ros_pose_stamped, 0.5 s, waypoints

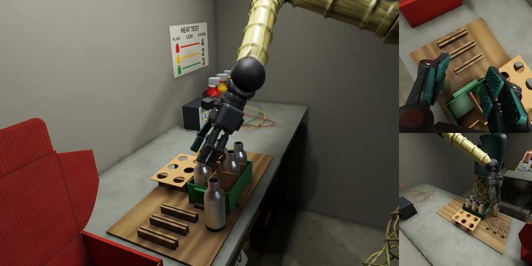R 781 5 218, 52 17 -84, 31 -95 0, 56. Camera 736 672 555, 7 -92 -39, -100 -5 -6
pose: {position: {x: 0.7806, y: 0.0050, z: 0.2181}, orientation: {x: -0.948, y: -0.149, z: -0.279, w: 0.046}}
gripper: {position: 0.0562}

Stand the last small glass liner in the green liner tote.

pose: {position: {x: 0.7656, y: 0.0517, z: 0.2096}, orientation: {x: -0.945, y: -0.179, z: -0.268, w: 0.053}}
